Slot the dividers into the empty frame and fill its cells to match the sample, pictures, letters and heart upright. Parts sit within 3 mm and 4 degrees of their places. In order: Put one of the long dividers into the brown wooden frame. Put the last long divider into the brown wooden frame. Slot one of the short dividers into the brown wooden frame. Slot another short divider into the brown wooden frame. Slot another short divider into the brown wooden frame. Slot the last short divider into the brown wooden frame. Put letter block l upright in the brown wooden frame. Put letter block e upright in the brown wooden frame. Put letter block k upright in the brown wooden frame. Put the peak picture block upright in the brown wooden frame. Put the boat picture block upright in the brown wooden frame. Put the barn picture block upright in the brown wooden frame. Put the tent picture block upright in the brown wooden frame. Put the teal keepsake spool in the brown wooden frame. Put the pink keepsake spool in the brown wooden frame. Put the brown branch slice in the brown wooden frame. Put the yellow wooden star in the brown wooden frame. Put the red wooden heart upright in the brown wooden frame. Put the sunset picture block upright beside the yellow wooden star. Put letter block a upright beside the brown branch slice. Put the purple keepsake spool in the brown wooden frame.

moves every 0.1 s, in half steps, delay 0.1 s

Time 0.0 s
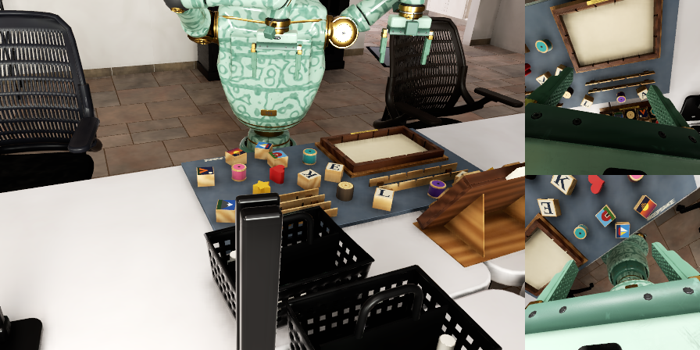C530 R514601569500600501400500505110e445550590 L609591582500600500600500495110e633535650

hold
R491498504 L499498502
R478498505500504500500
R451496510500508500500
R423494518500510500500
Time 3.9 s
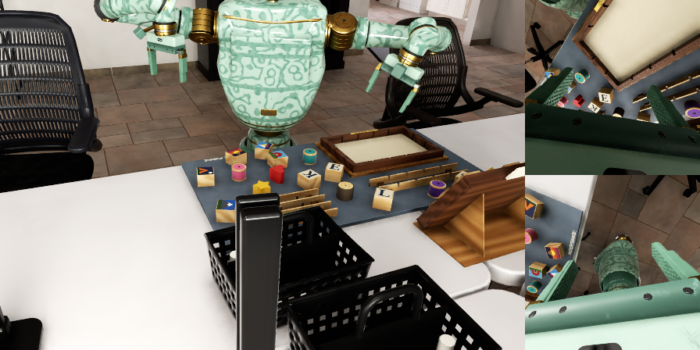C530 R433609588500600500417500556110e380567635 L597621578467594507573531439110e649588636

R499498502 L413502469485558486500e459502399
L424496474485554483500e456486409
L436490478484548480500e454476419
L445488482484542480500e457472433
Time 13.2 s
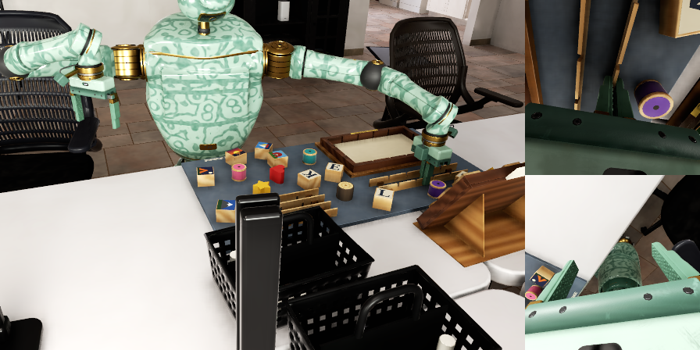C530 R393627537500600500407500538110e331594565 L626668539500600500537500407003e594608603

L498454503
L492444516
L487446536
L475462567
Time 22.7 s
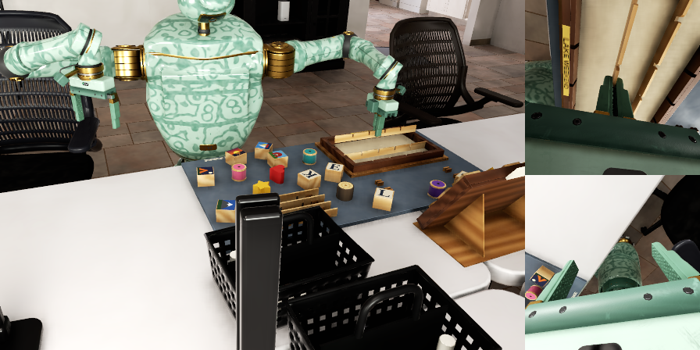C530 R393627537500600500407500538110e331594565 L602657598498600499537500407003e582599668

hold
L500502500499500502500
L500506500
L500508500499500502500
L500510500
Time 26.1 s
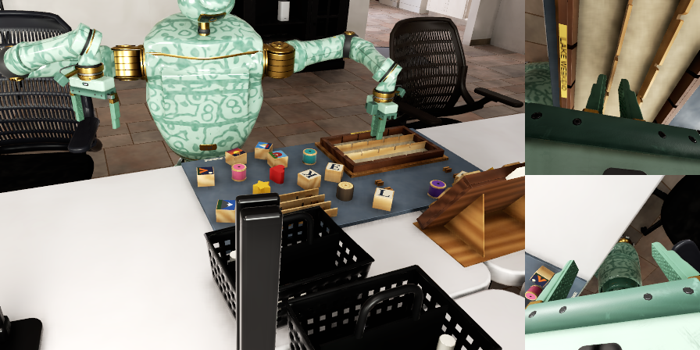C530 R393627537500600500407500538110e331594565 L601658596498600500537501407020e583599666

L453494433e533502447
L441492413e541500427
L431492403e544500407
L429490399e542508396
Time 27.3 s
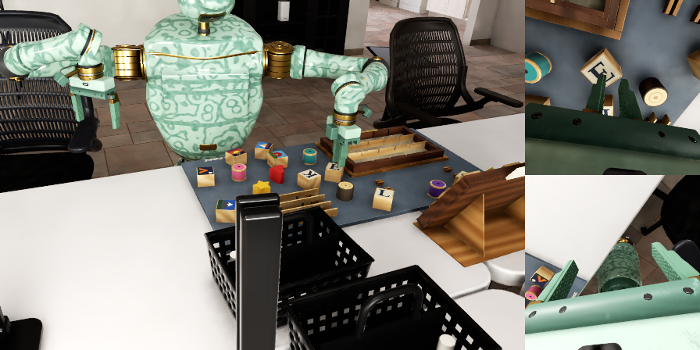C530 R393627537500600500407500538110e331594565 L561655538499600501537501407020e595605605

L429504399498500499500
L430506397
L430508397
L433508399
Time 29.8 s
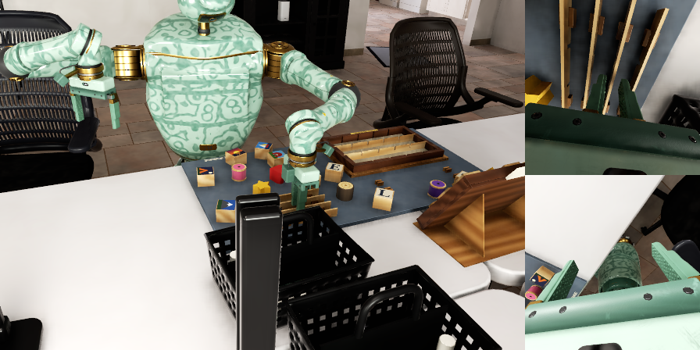C530 R393627536500600500407500538110e331594565 L532664494501600501537500407020e564612559

L500512500500500500480
L500504500
hold
hold
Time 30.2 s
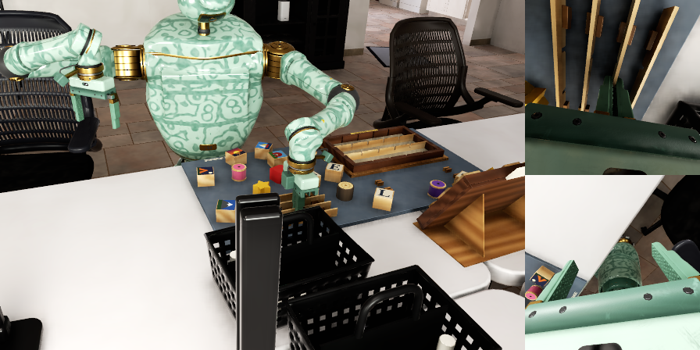C530 R393627537500600500407500538110e331594565 L532668494501600501537501407003e563614559

L501496503
L501480503
L502462504
L511446516501496498500
L524440534501488498500
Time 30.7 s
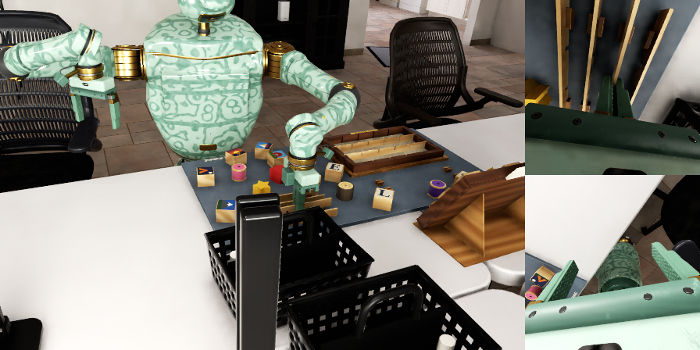C530 R393627536500600500407500538110e331594565 L532664495501600501537500407003e564612559

L539456558500480500500
L554476579502472501500
L565488595502462501500
L571490601502454501500
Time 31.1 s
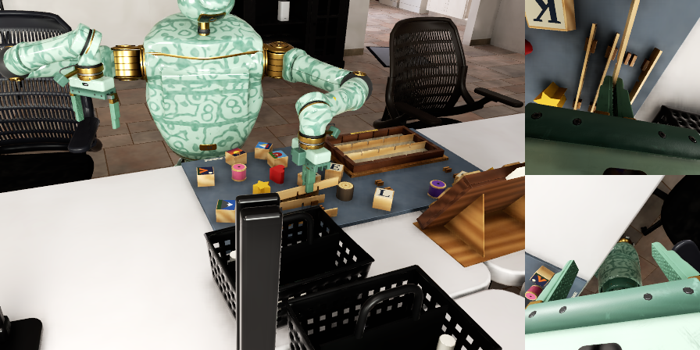C530 R393627537500600500407500538110e331594565 L539655506501600500549499413003e575606568

L572490604502450501500
L572492604502446501500
L573494605503442499500
L573496605503442499500
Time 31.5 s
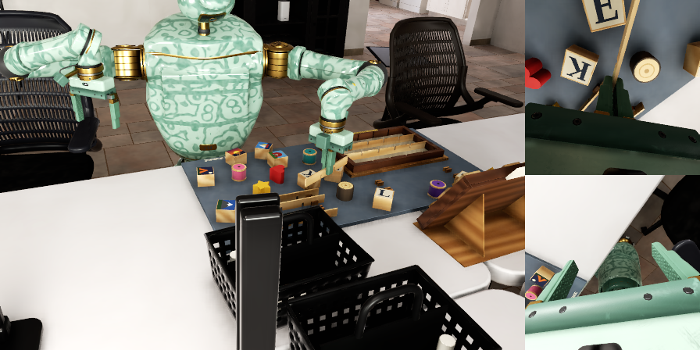C530 R393627537500600500407500538110e331594565 L555653527501600500577499436003e590603590

L572498604502442501500
L572500604502442501500
L572502604502444501500
L573504605503444499500
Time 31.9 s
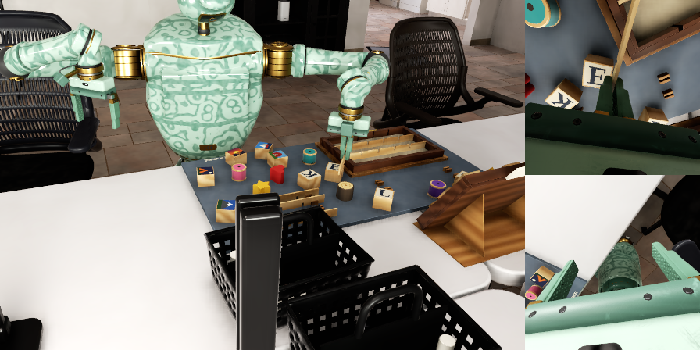C530 R393627537500600500407500538110e331594565 L570653548500600500596500473003e596602615

L573506605503444499500
L573508602501446498500
L571510601501454498500e470502608
L567508596500462500500e464506598
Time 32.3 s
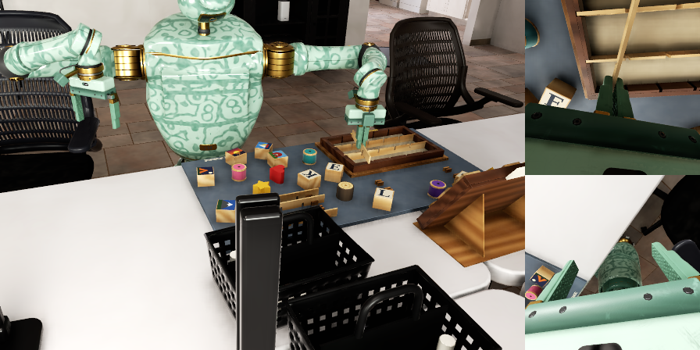C530 R393627537500600500407500538110e331594565 L585654570500600500599500513003e594602641

L555508577500470500500e469506572
L541508559503480499500
L524512534503488499500
L509516515
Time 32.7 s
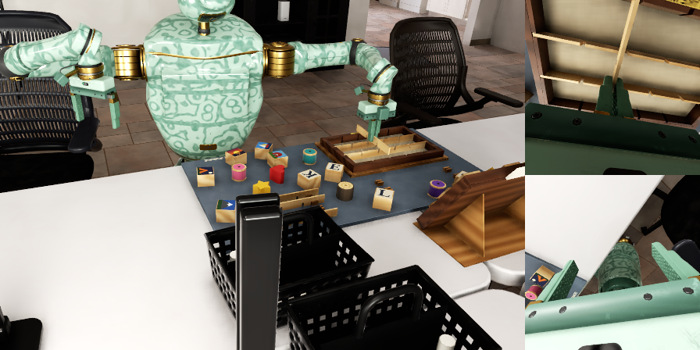C530 R393627537500600500407500538110e331594565 L598657587500600501593500536003e588603659

L504510505
hold
hold
hold
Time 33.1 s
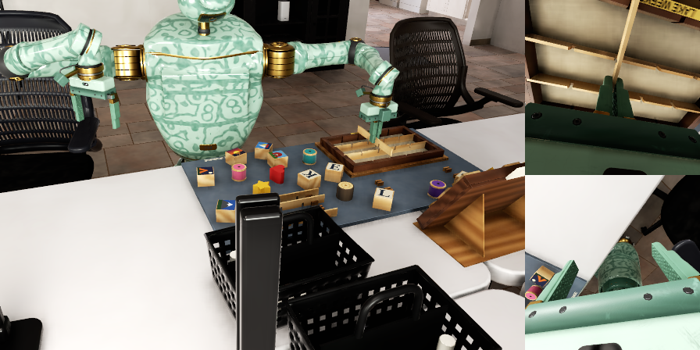C530 R393627537500600500407500538110e331594565 L598658588500600501593500537003e587603659

hold
hold
L497500501
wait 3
L500500500
L501502498
L503506499499500502500
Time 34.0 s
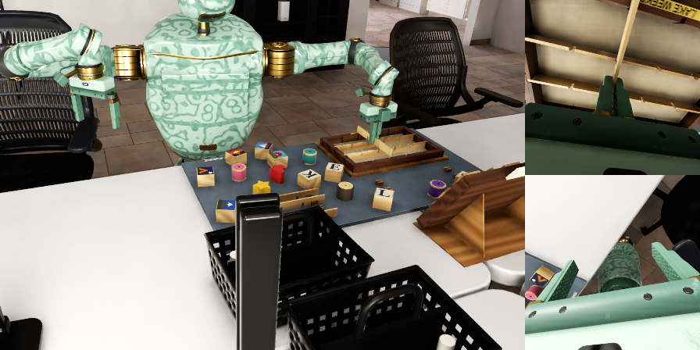C530 R393627537500600500407500538110e331594565 L598659588500600501593500537003e587603659

L502508501
L502506501
L502504501
L500502500
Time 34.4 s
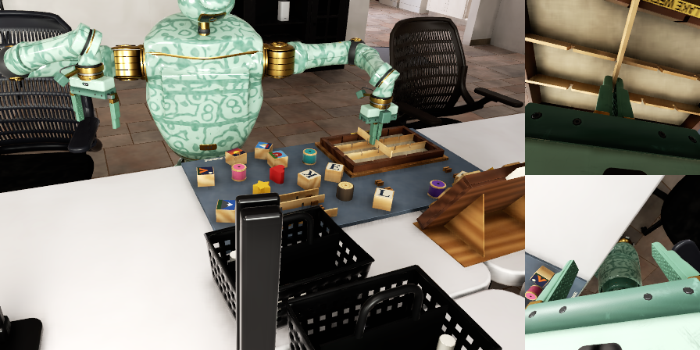C530 R393627537500600500407500538110e331594565 L598660588499600501593501537003e587603659

L496502500
L494504499
L497508501
L499510502
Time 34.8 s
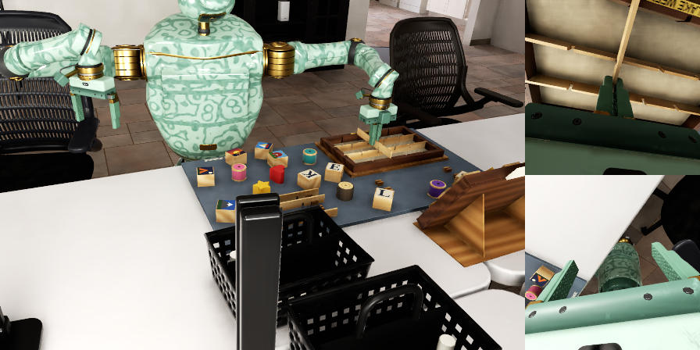C530 R393627537500600500407500538110e331594565 L598661588499600501593500537003e587603659

L500510500
L500510500
L500510500
L499510502498500499500e498510503
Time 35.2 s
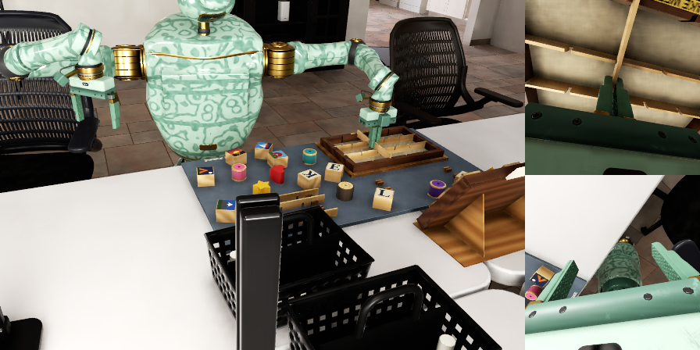C530 R393627537500600500407500538110e331594565 L598663588499600501593501537003e588603659

L502510501
L502512501
L499510502500500500517
hold
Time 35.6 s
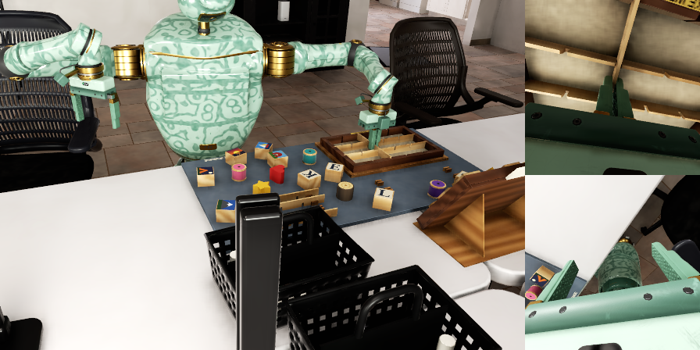C530 R393627537500600500407500538110e331594565 L598666588499600500593500537003e587605659

hold
hold
hold
hold
L500480500
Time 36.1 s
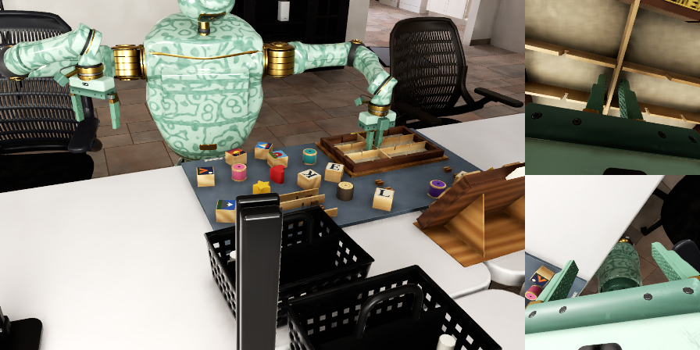C530 R393627537500600500407500538110e331594565 L598666588500600500593500537020e587605659

L500464500
L498462499
L496468495502502501500
L484480480502508501500
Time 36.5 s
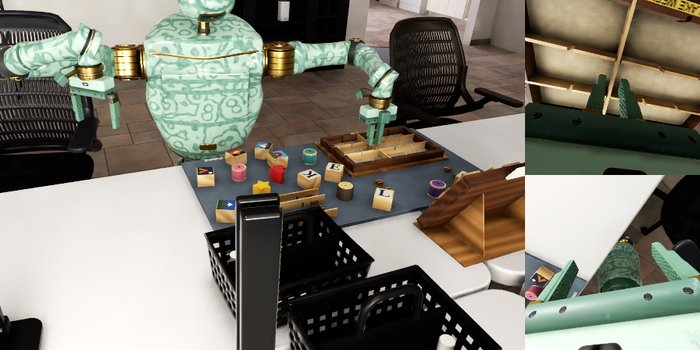C530 R393627537500600500407500538110e331594565 L598660588500600500593500537020e587603659

L468490464500516500500e517502466
L450492440500524500500e526504448
L436490422500532500500e532500419
L426490411500544500500
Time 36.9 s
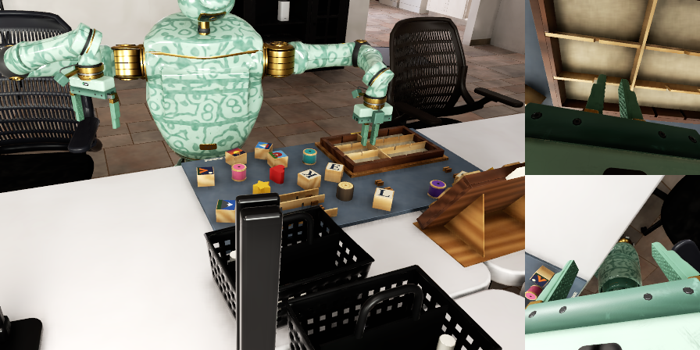C530 R393627537500600500407500538110e331594565 L588657576500600501598500520020e593603647

L422490406500550500500
L420492405499554502500
L420494405499558502500
L422496406497558501500
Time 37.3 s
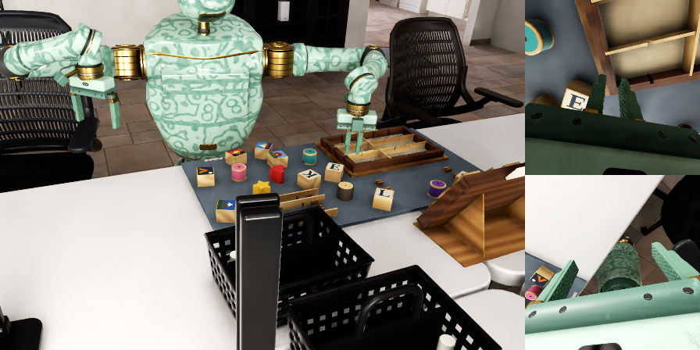C530 R393627537500600500407500538110e331594565 L572655555500600501598500481020e597602622

L423498404498558499500
L423500404500558500500e478496373
L421502403500558500500
L423502404497558501500
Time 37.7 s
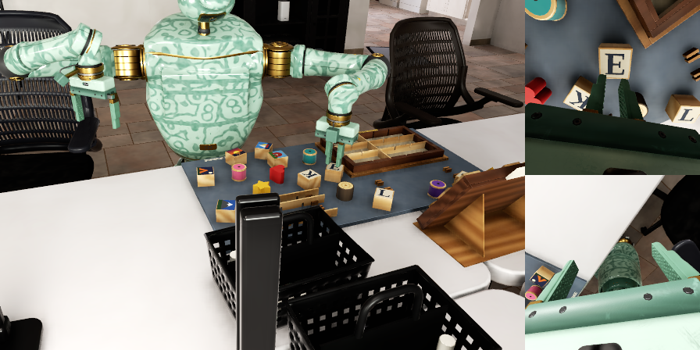C530 R393627537500600500407500538110e331594565 L557655538501600502584500446020e594602602

L423506404497558501500
L423508404497554501500
L423510404497548501500
L431508414498540499500
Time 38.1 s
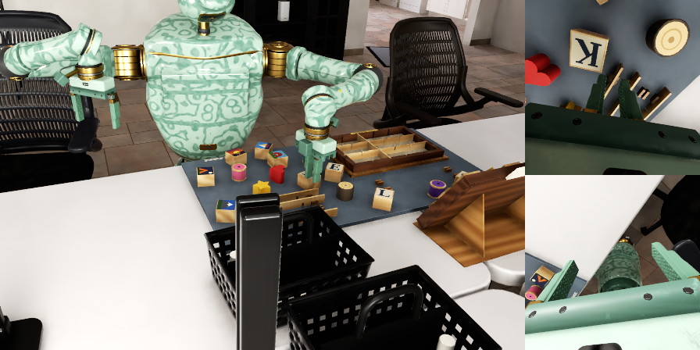C530 R393627537500600500407500538110e331594565 L540657517501600502556501417020e583604578

L442508426498530499500
L459506446497520501500
L476504466497512501500
L491502485497506501500
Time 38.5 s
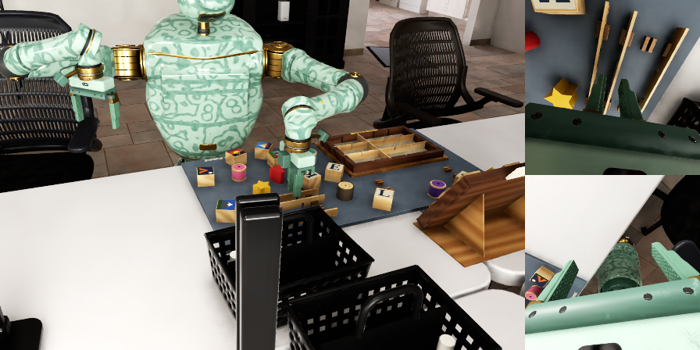C530 R393627536500600500407500538110e331594565 L529658504501600502538501407020e570606563

hold
hold
hold
hold
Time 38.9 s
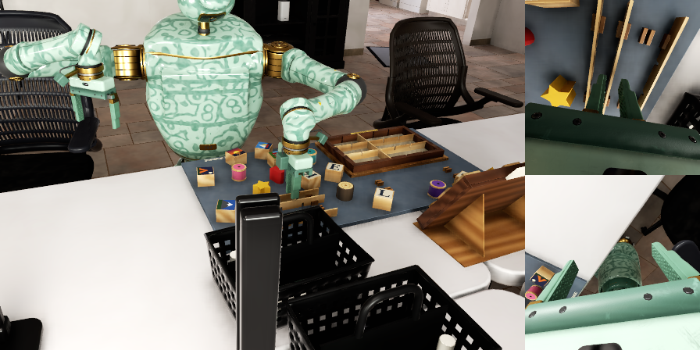C530 R393627537500600500407500538110e331594565 L528659502501600501536500407020e568607562

L502514501
L502528501
L502538501
L502536501
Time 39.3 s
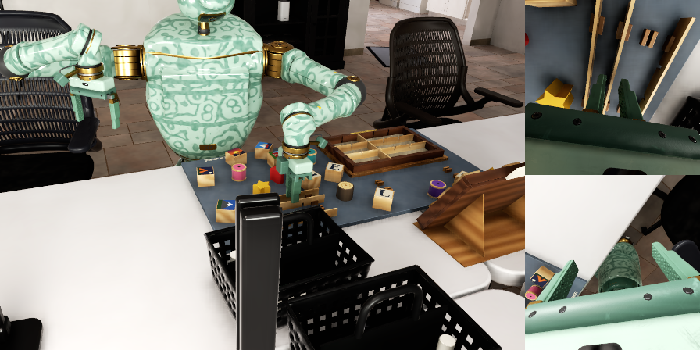C530 R393627537500600500407500538110e331594565 L528663502501600501537500407020e568609562

L499526502
L499514502500500500480
hold
hold
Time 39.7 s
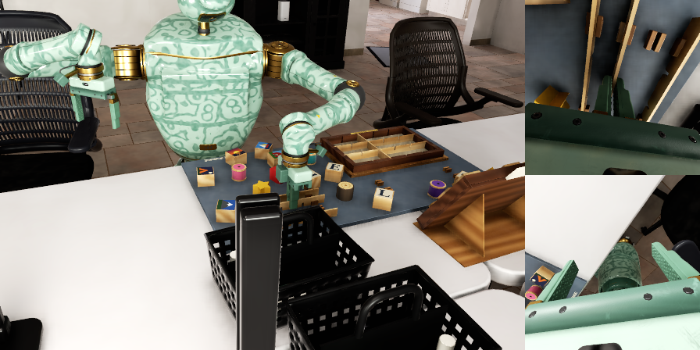C530 R393627537500600500407500538110e331594565 L528668502501600501537501407003e568612562

hold
L502496501
L502480501
L502460504
L512444515500494500500
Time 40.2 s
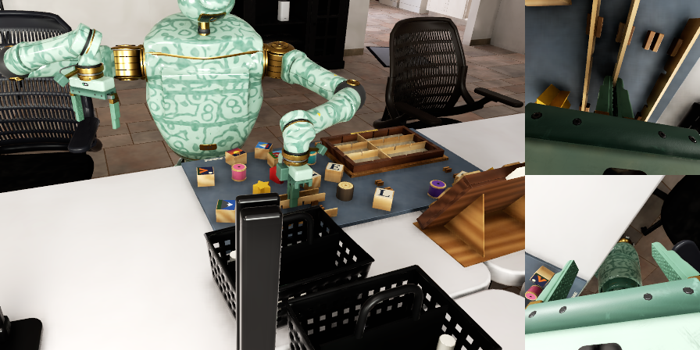C530 R393627537500600500407500538110e331594565 L529664503501600501537500407003e568610562

L528442531501490498500
L547458553500482500500
L564478571500476500500
L577488584502468501500
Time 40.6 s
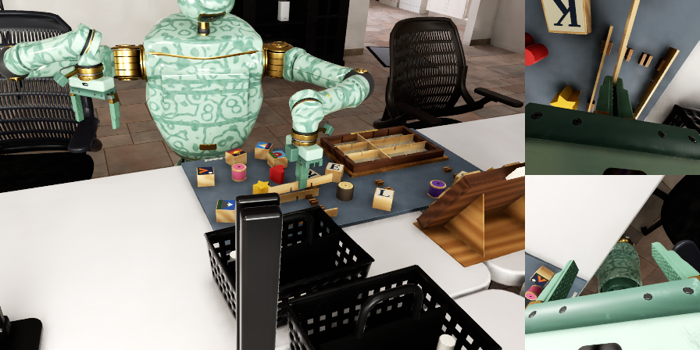C530 R393627536500600500407500538110e331594565 L536655510501600500546499411003e575605568

L582490592503460499500
L584492595503452499500
L584494595502448501500
L585494594502448501500
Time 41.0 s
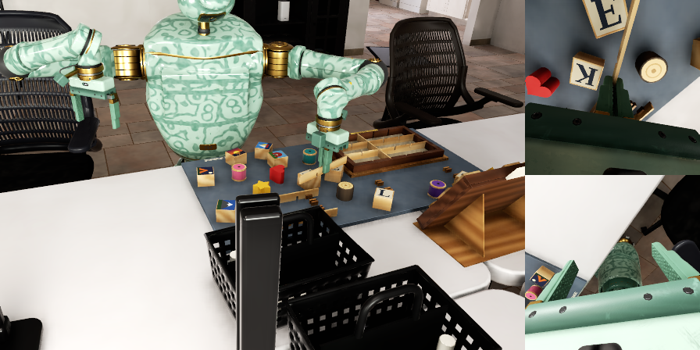C530 R393627537500600500407500538110e331594565 L553653529501600500570499429003e589602588

L585494594502448501500
L584498595503446499500
L584500595503446499500
L585500594502446501500
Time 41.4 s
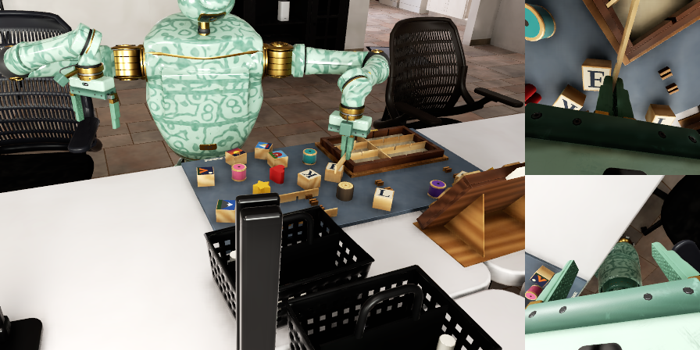C530 R393627537500600500407500538110e331594565 L571653548500600500592500460003e596602613

L587502595502446501500
L587504595503446499500
L585506594501448498500
L585508594501450498500e473508596
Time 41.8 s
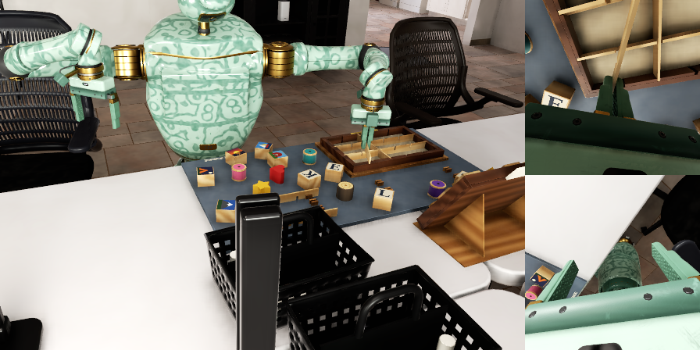C530 R393627537500600500407500538110e331594565 L589653568499600501600501498003e595602637

L585508594501456498500e471510581
L581508586501464498500e471508569
L573506579501470498500e474504552
L556506561500478500500e480504539
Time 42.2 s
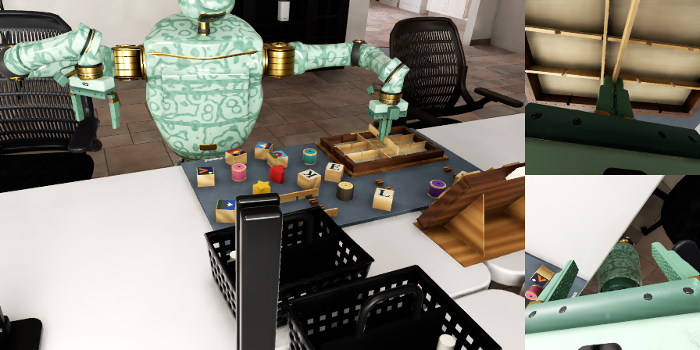C530 R393627537500600500407500538110e331594565 L608656588499600501595500531003e588604657

L537506542500486500500e487504525
L519510522
L507514507501498498500
L502510501
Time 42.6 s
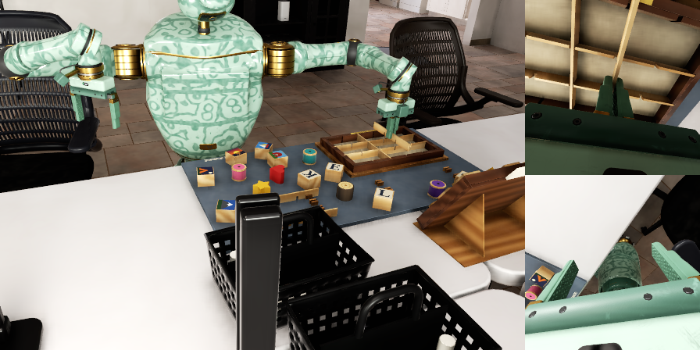C530 R393627537500600500407500538110e331594565 L613658594499600501593501536003e586604661

hold
hold
hold
hold
L498500499
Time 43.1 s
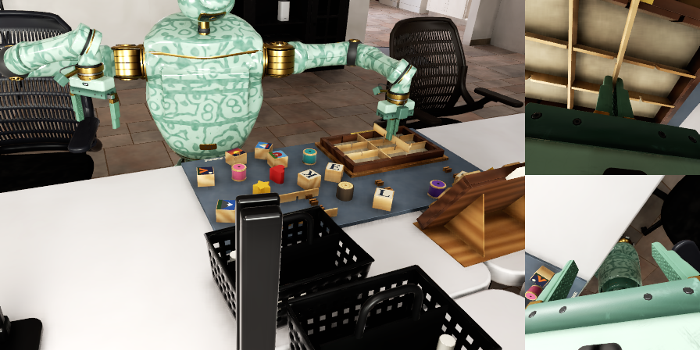C530 R393627537500600500407500538110e331594565 L613659594500600501593500537003e586604661

L496504500501500503500
L496508500
L498510499
L502508501
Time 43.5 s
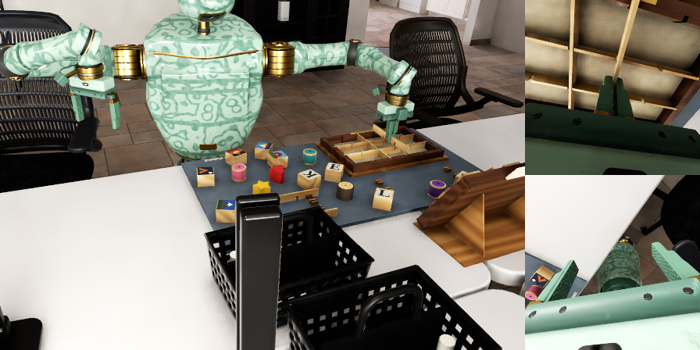C530 R393627537500600500407500538110e331594565 L613660594498600501593501537003e587604660

hold
hold
L496498500
L494502499
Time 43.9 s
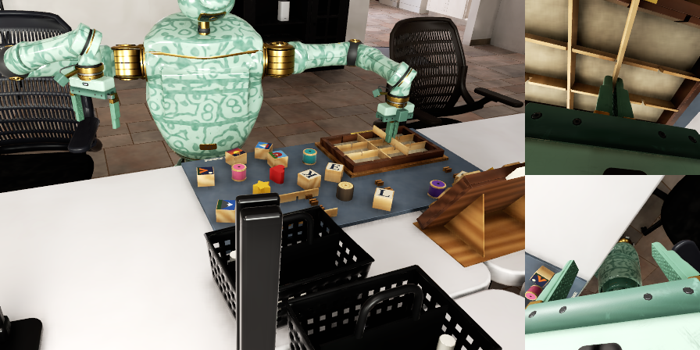C530 R393627537500600500407500538110e331594565 L613661594498600501593501537003e587605660

L498506499
L500510500
L500512500
L499512502
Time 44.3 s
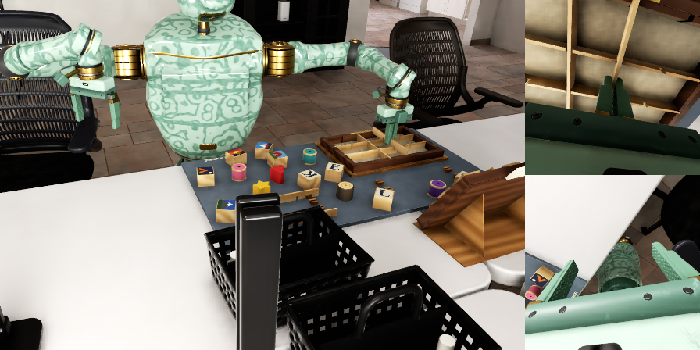C530 R393627537500600500407500538110e331594565 L612663594499600501593501537003e587605660

L499510502
L500510500
L500510500498500499500e498508503
L500512500e498510503
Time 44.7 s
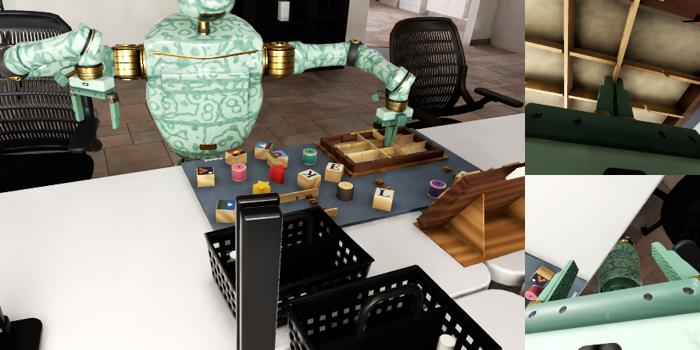C530 R393627537500600500407500538110e331594565 L612665594499600501593501537003e587605660

L499508502500500500517e499506502
hold
L500500500
hold
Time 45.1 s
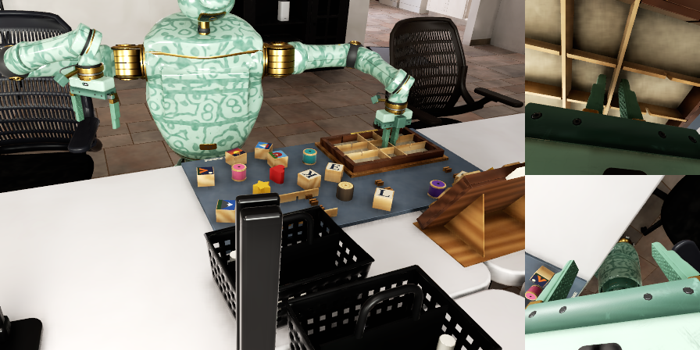C530 R393627537500600500407500538110e331594565 L612666594499600501593501537020e587606660

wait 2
L499480502
L499460502
L498460499
L495470492500502500500
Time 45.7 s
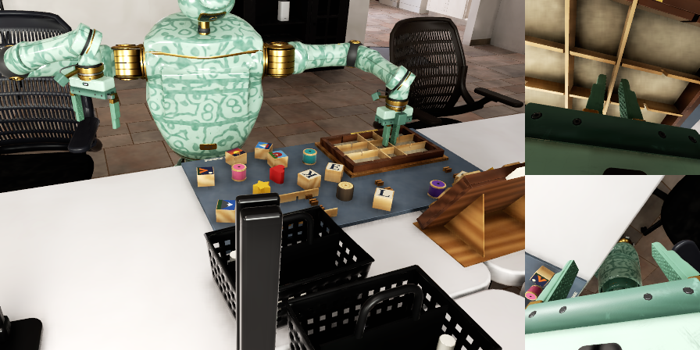C530 R393627537500600500407500538110e331594565 L612662594499600501593501537020e587605661

L481482474500508500500
L464490452500514500500e516500470
L447492427500522500500e526500448
L433492408500528500500e531496428
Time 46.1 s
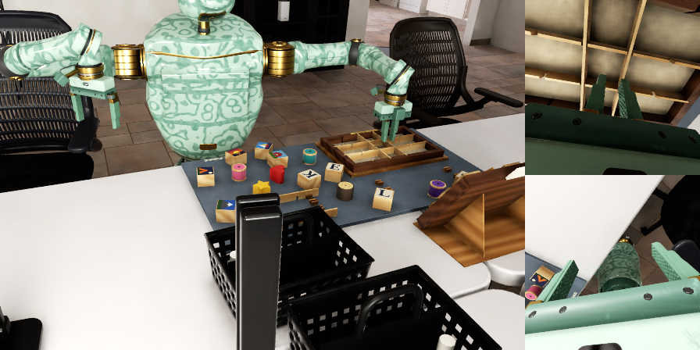C530 R393627537500600500407500538110e331594565 L609658588499600501595501532020e588604657

L426492399499536502500e533494414
L423492397499544502500e530496403
L424490396499548502500
L424494396500552500500
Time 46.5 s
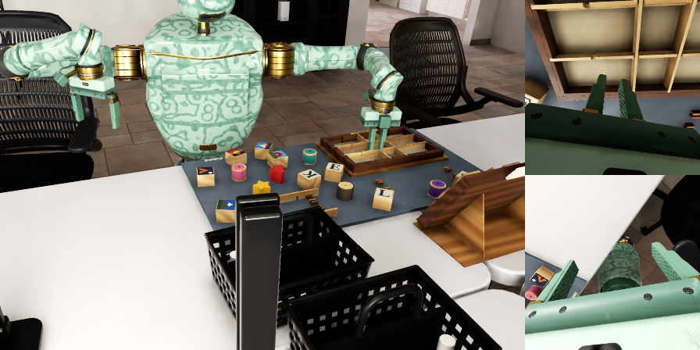C530 R393626537500600500407500538110e331594565 L594656568499600501600501506020e595603639

L424496396498552499500
L424496396497552501500
L422496395497552501500
L422500395498552499500
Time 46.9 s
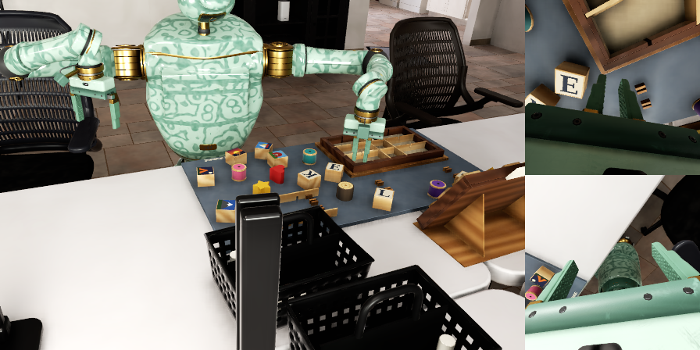C530 R393627537500600500407500538110e331594565 L577655545500600502595501469020e596602614

L425502394498554499500
L427502395499554502500e458498386
L425504394499552502500
L425506394498550499500
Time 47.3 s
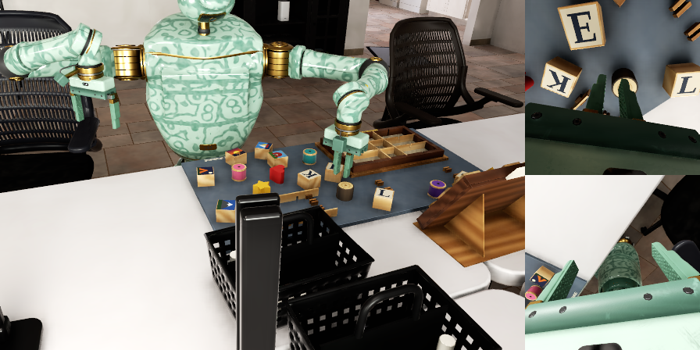C530 R393627537500600500407500538110e331594565 L561655523500600502576501435020e589602588

L425508394498546499500
L427508395496540500500
L433508404496532500500
L443508414498526499500
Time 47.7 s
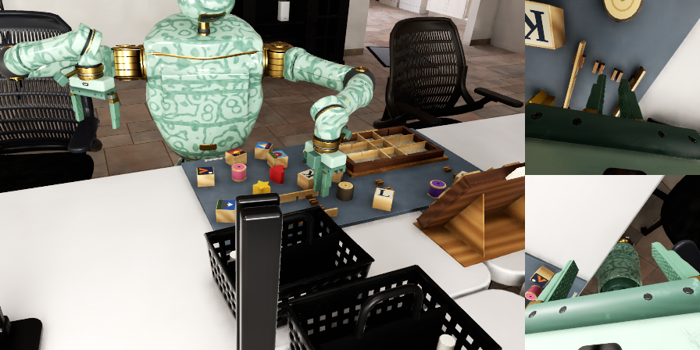C530 R393627537500600500407500538110e331594565 L545657501501600502550502413020e573604566

L458506438498518499500
L475504461497510501500
L493500481
hold
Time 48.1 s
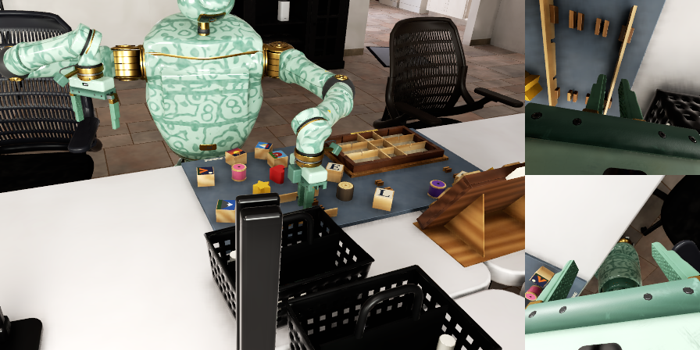C530 R393627536500600500407500538110e331594565 L535659487501600502537502407020e558606554

hold
L502498501498500499500
hold
L500502500
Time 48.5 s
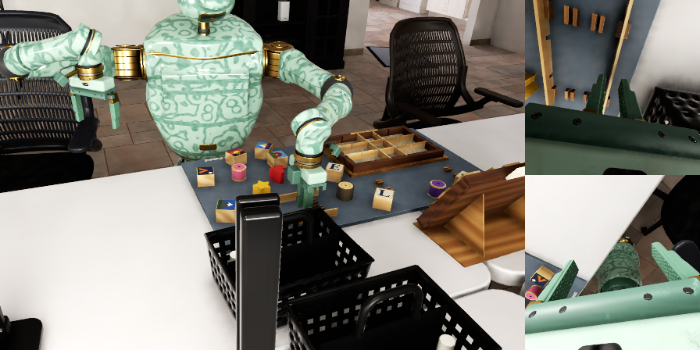C530 R393627537500600500407500538110e331594565 L535659486501600501536501407020e557606554

L501514503
L501526503
L502534504
L501536503
